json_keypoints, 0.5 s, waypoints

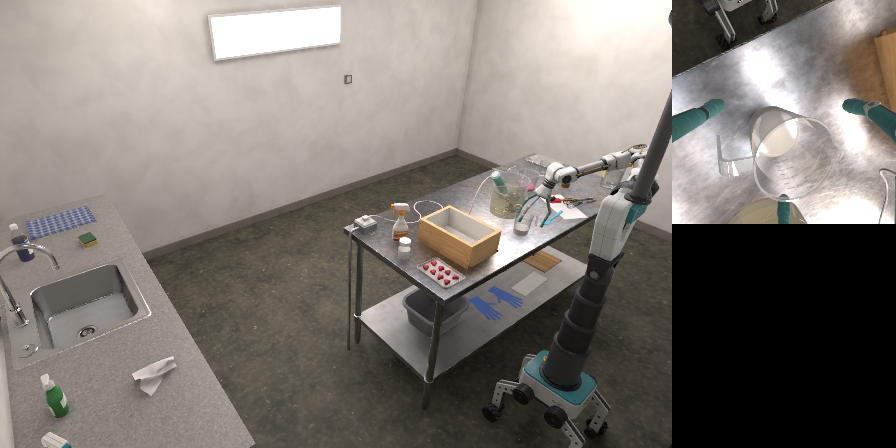R 483 -272 996, 17 29 -94, 85 44 29, 150, tips 0 -82 199, 70 40 199, -70 40 199. Base. Camera -440 1826 2236, 66 -54 -53, -64 -77 0
{"arm": {"points": [461.7, -307.3, 1109.2, 410.5, -309.4, 971.5, 554.7, -234.9, 1021.3], "thumb": [0.0, -81.5, 199.4], "index": [70.4, 40.3, 199.2], "middle": [-70.5, 40.4, 199.2]}, "base": [0.0, 0.0, 0.000]}

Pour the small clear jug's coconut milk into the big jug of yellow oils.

{"arm": {"points": [463.0, -299.2, 1085.7, 412.5, -301.0, 947.7, 556.4, -226.8, 998.4], "thumb": [0.0, -81.0, 199.3], "index": [70.0, 40.5, 199.2], "middle": [-70.0, 40.5, 199.2]}, "base": [0.1, 0.0, 0.000]}
